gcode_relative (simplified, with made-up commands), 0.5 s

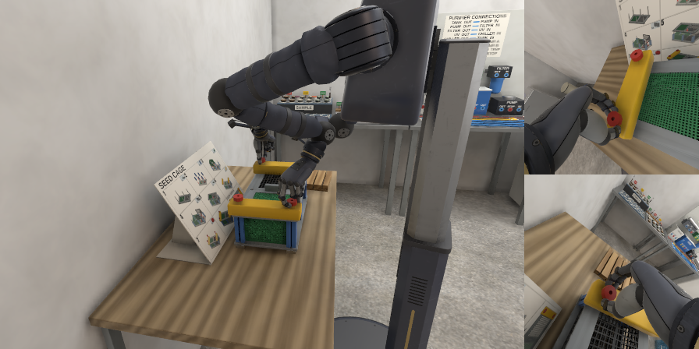R 514 -213 183, 0 0 -100, 23 -97 0, 24, tips 16 26 124, 24 65 125, 6 66 126, -10 42 56, -22 42 51. L 263 73 183, 0 0 -100, -48 -88 0, 24, tips 13 -25 124, 24 -64 126, 6 -63 126, -10 -42 56, -22 -41 51. Base. Camera -69 875 647, 43 -81 -40, -89 -46 -3

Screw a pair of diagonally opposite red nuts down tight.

T1 G91 G1 X0.8 Y-0.3 Z-0.3 A0.2 B-0.1 C30.3 S36.6
T1 M100 (thumb) -0.4 -11.9 1.0
T1 M100 (index) 0.4 9.0 0.6
T1 M100 (middle) 0.2 9.4 0.8
T1 M100 (ring) 0.5 0.0 2.0
T1 M100 (little) -0.3 -0.6 1.7
T2 G91 G1 X0.0 Y-1.1 Z0.0 A-0.2 B0.1 C24.3 S37.0
T2 M100 (thumb) -0.8 10.6 0.7
T2 M100 (index) 0.7 -12.2 0.5
T2 M100 (middle) 0.0 -11.5 0.7
T2 M100 (ring) 0.1 0.7 1.3
